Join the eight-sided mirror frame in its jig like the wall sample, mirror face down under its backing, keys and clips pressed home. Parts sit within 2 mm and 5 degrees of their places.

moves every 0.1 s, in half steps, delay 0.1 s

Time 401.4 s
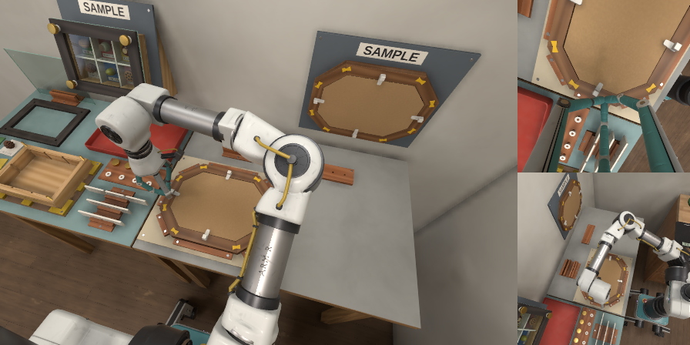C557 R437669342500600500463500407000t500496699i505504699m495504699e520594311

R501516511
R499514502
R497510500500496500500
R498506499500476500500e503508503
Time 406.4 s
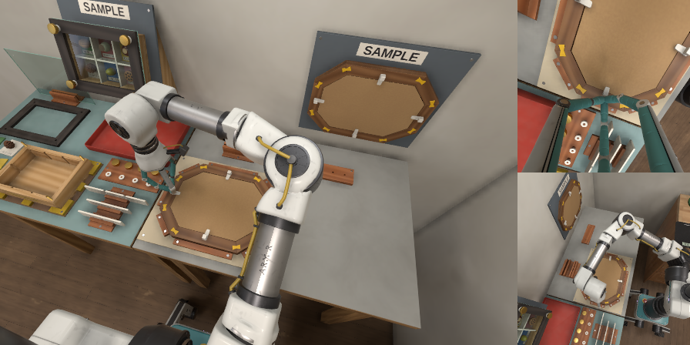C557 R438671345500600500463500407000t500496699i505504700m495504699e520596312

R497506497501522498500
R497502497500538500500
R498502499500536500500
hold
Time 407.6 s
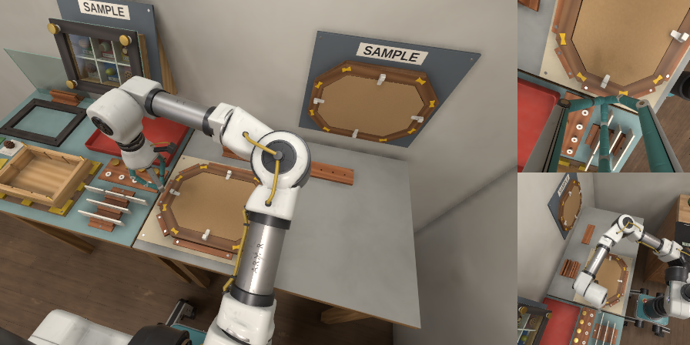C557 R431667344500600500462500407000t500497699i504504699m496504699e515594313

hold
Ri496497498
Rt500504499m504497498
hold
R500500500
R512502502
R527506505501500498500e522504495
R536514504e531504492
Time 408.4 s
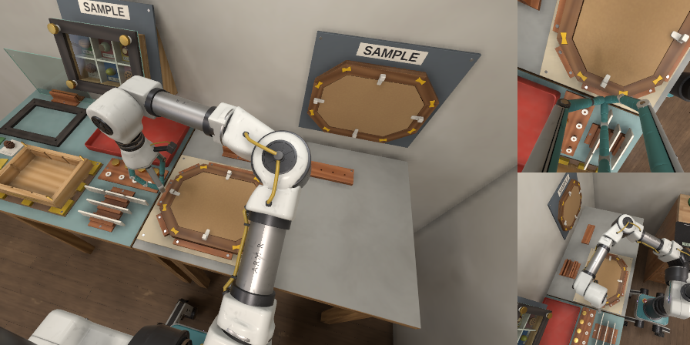C557 R432667344500600500463500407000t500496699i505505699m495505699e515594313

R536524504
R524524502
R510522501
R503516500
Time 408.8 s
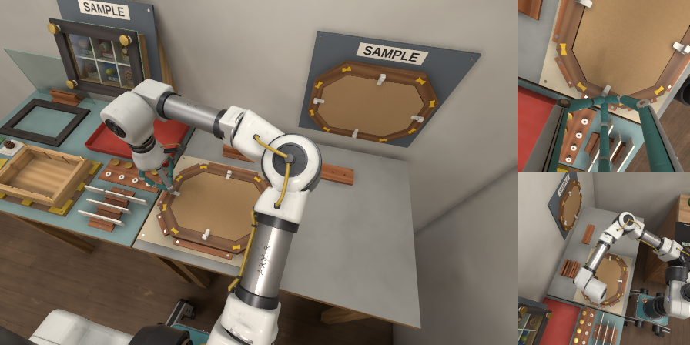C557 R437670345500600500463500407000t500496699i505505699m495505699e520595311

R498512499498498499500
R498508499500484500500
R497504497500472500500
R497502497500474500500t500506497i493495497m507495497
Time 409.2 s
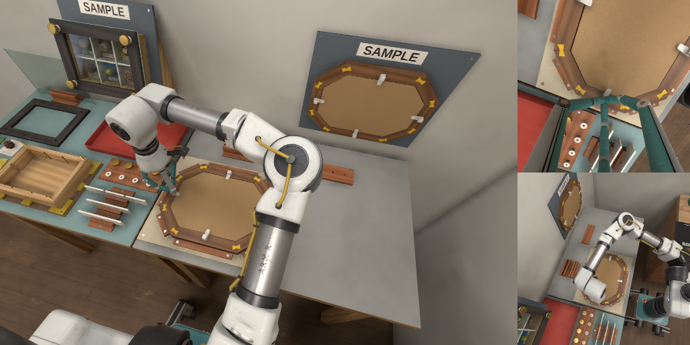C557 R438672345500600500465500406000t500496699i505505699m495505699e520596312

Rt500512495i486491494m514491494
R498496499t500514494i483489492m517489492
R494486498
R471472494500514500500t500514495
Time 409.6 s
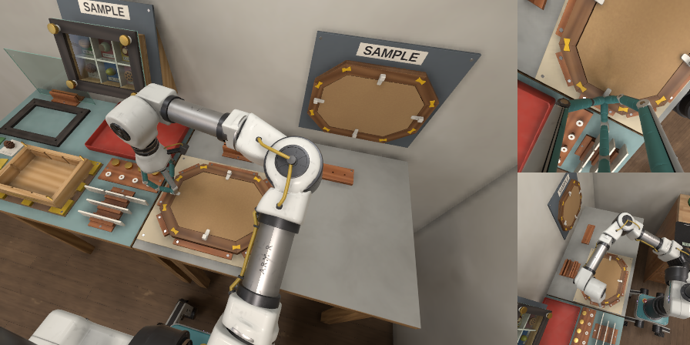C557 R438672345500600500475500403000t500497699i504504699m495504699e520597312

R450460491500526500500t500515495
R450466491501526498500
R465480494i483489492
R484490497500508500500
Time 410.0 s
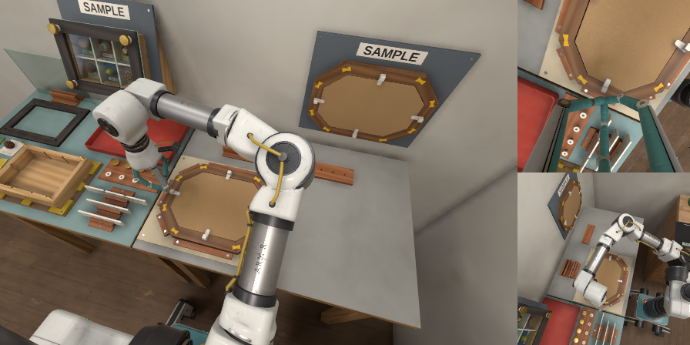C557 R432668344500600500466500406000t500498699i504504699m496504699e515594313

hold
Rt500511496i487491495m513491495
Rt500504499i496496499m504496499
Rt500503499m504497499
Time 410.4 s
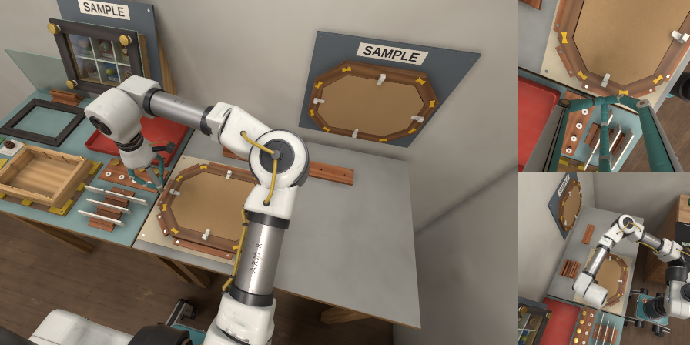C557 R431667344500600500463500407000t500497700i505505700m495504700e514593313

hold
R500500497t500504498i495497498
R506500500
R516500500
R529506503
R537514503
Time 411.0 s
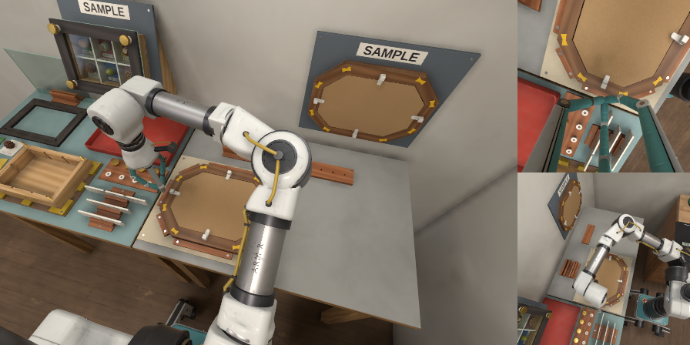C557 R432667344500600500463500407000t500496699i505505700m495505700e515593312

R533520504
R524520502
R512518502
R503516500
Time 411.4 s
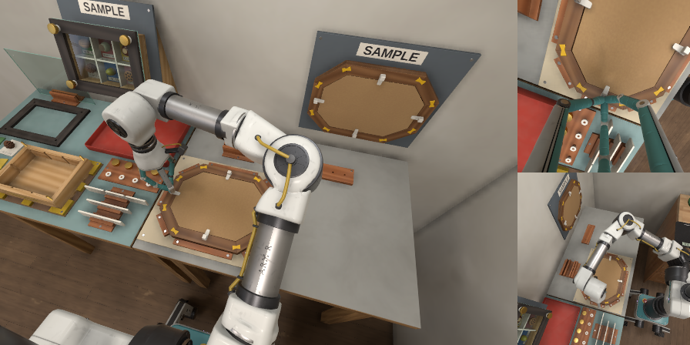C557 R438670345500600500463500407000t500496699i505505700m495505700e520595312

R498518499
R497520497
R497524497
R498528499t500507498i493495497m507495497
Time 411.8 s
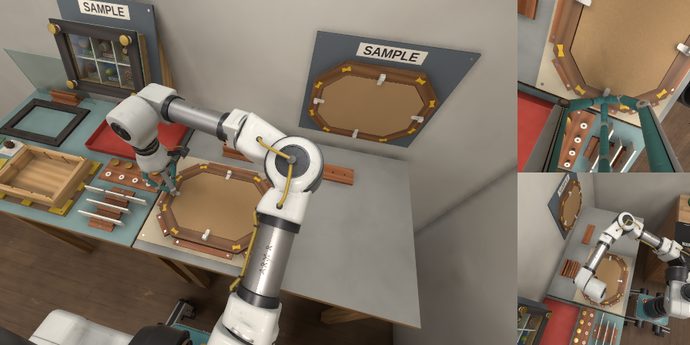C557 R438672345500600500463500407000t500496699i505504699m495504699e520596312

R500530500t500512496i487491494m513491494
R500526500t500514494i483489492m517489492
R500508500t500514495
R500490500
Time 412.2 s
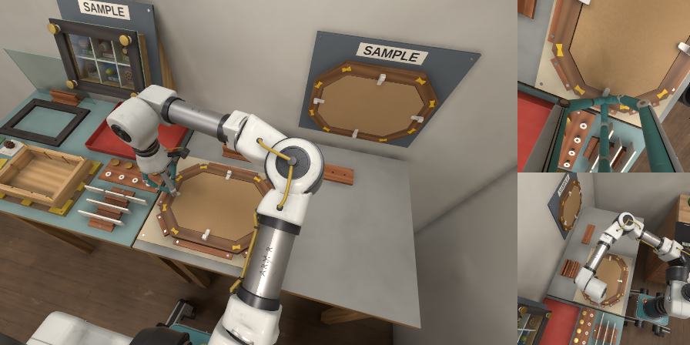C557 R438673345499600500463500407000t500497698i504504698m496504698e520597312

R500486500
hold
hold
hold
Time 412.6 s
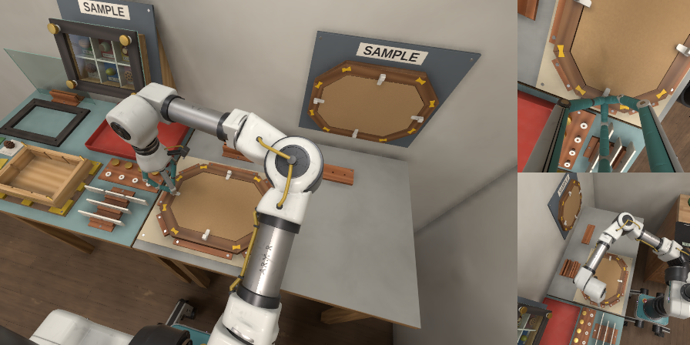C557 R438672345500600500463500407000t500498699i504504699m496504699e520596312

hold
hold
R500488513500492500500
R502480528500482500500
R508488552500470500500t500507498i493494497m507494497
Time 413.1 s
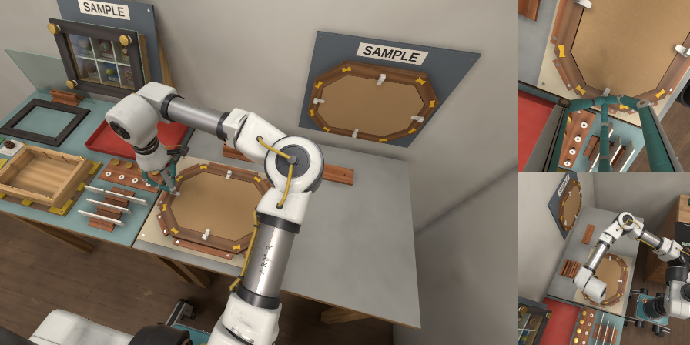C557 R438671345500600500464500407000t500498699i504504699m496504699e520596312

R513504569501460498500t500504499i496496499m504496499
R514520564501464498500t500504499m504497499
R509528547501474498500
R503526524500484500500i495496498
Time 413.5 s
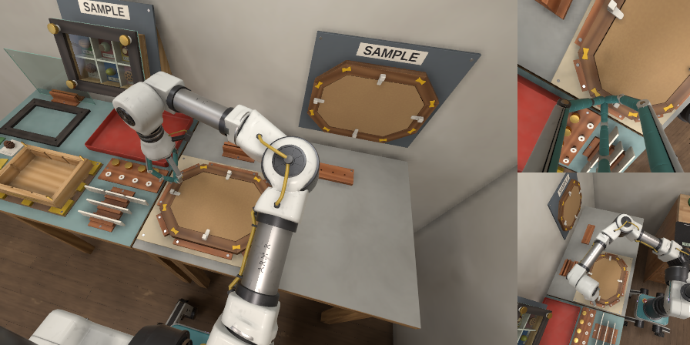C557 R440671355500600500481500402000t500497700i505505699m495505699e519599314

R499522510
R497520503
R497522500
R498524499
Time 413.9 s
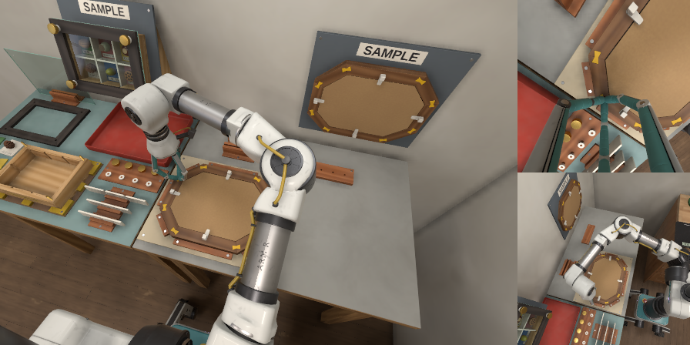C557 R441675358500600500488500401000t500496700i505505700m495505699e519602315

R498528499t500506498i493495497m507495497
R498530499t500511496i486491494m514491494e503510503
R498524499t500514494i483489492m517489492
R498508499t500514494i483488492m517488492
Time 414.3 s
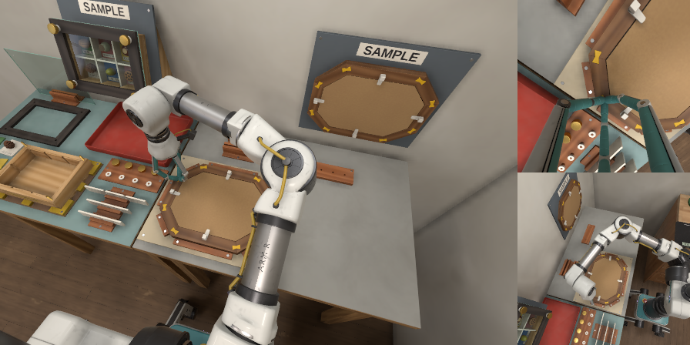C557 R441676358500600501488501401000t500497699i505505699m495505699e519602315

R497492497t500514495i483488493
R497488497
hold
R498488496
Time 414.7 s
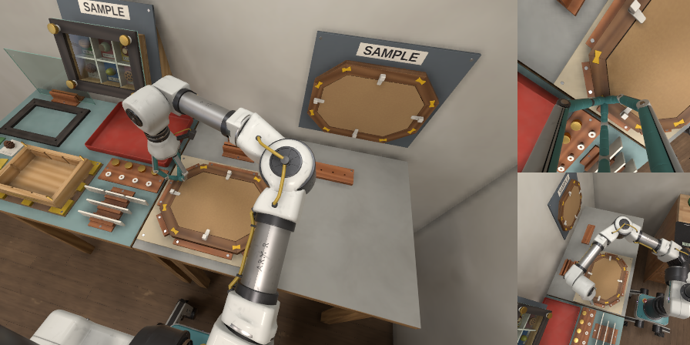C557 R441676358500600500488500401000t500497699i504504699m495504699e518601315

hold
hold
R498498499
R500496500
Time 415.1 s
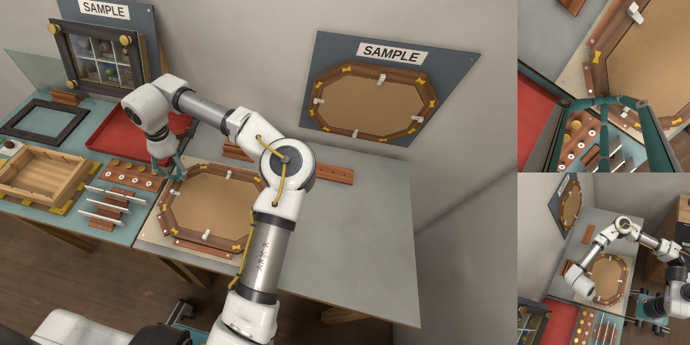C557 R441674358500600500488500401000t500497699i504504699m495504699e518601314

R509488505501496498500
R521478513501492498500t500507498i493494497m507495498
R543476529500480500500t500504499i496496498m504497499
R565480545500470500500i496497498
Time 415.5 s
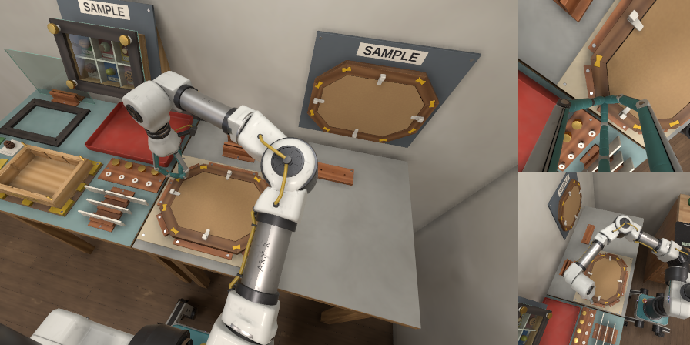C557 R443673359501600500491500400000t500497699i504504699m495504699e519600314

R580490555500466500500
R581500553500466500500
R563510540500472500500
R542518525
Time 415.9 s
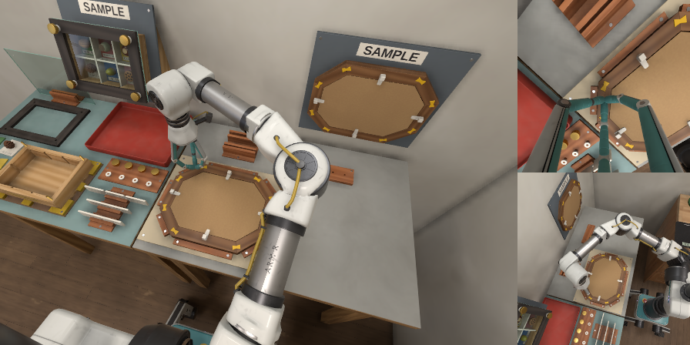C557 R455671367500600500508500400000t500496700i505504699m495504699e525602313

R521520513501490498500
R508518506
R500518500
R498520499
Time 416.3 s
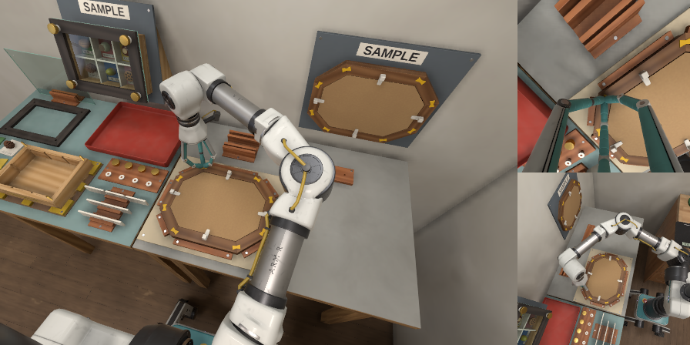C557 R459674370500600500515500401000t500496700i505504699m495504699e527604312

R497524497
R498528499
R497528500t500504498
R497524500
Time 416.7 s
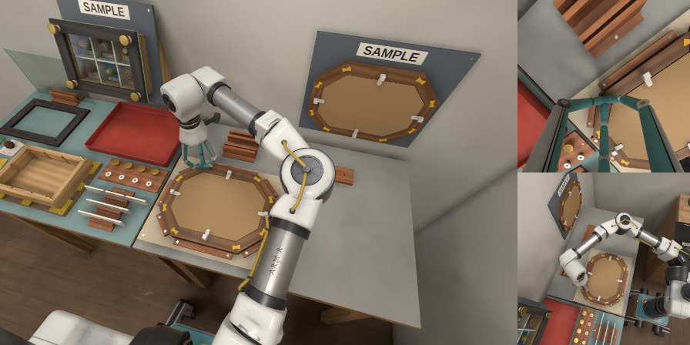C557 R459676370500600501515501401000t500497699i505505699m495504699e528605313

R498508499t500508497i490493496m510493496
R498490499t500514495i483490493m516490493
R498488499i483489493m517490493
R497486497
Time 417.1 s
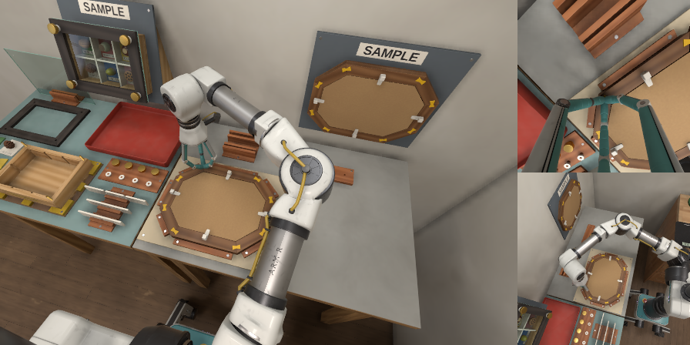C557 R459676370500600500515500401000t500497699i504504699m495504698e527606313

Rt500514495m517489493
R497492497i483489492
hold
hold
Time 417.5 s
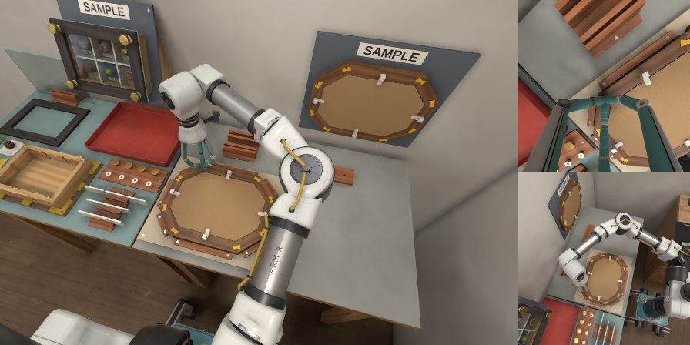C557 R459674370500600500515500401000t500497699i504504699m496504699e527605312

R510484495
R526472488
R557460480t500507498i493494497m507494497
R583460471t500504498i496496498m504497498
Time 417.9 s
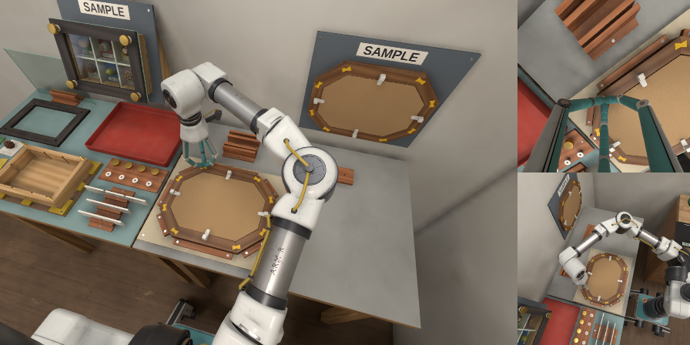C557 R461672369500600500515500401000t500497699i504504699m496504699e528604312

R599472467t500504498i496497498
R599488467e580500450
R577506474
R551518483
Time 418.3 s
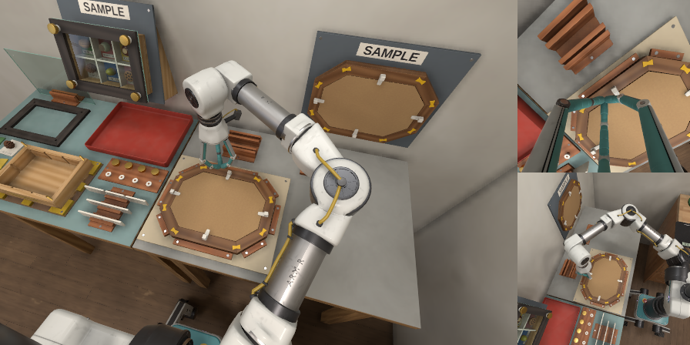C557 R477668365500600501515501401000t500496699i505504699m495504699e540603304

R525520490
R510520495
R501514498
R498510499500498500500
